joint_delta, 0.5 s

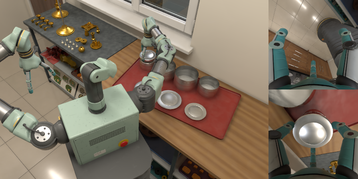R joints 84 52 -73 51 -141 119 73, 567 -531 909, 0 0 -100, 43 90 0, 109, tips 0 -64 147, 54 31 147, -53 30 147. L joints 116 41 -84 110 -111 131 -65, 412 186 1117, 0 0 -100, 0 -100 0, 142, tips 0 82 147, 71 -41 147, -71 -41 147. Torso joints 316. Base. Camera -542 122 1919, 61 -30 -73, -44 -90 0

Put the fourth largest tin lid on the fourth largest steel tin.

R468505515514509473522485t500527499i464480496m536480495 B500500500
